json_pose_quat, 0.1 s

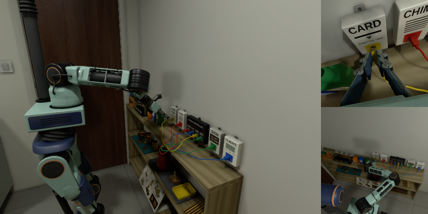R 638 121 81, 75 0 -66, -1 -100 0, 14. Base. Camera 113 -924 501, 39 88 -28, 91 -41 0
{"arm": {"position": [0.638, 0.121, 0.081], "rotation": [0.001, 0.912, -0.003, 0.410], "gripper": 0.014}, "base": [0.000, 0.000, 0.000]}

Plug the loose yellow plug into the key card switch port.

{"arm": {"position": [0.647, 0.121, 0.081], "rotation": [0.000, 0.912, -0.003, 0.411], "gripper": 0.000}}
